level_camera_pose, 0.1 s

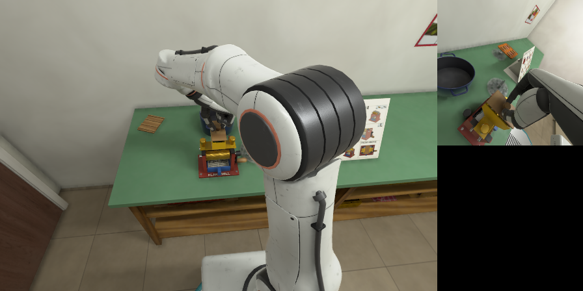R 1 523 570, 0 100 0, 94 0 33, 6, tips 21 46 176, 22 83 178, 9 64 89, -15 61 79, -31 60 72. Base. Head -5 48. Camera 767, 0 74 67, 100 0 0
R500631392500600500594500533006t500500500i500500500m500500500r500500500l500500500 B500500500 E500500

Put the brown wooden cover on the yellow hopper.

R500632392500600500594500533000t501515496i502487496m500499500l501499500
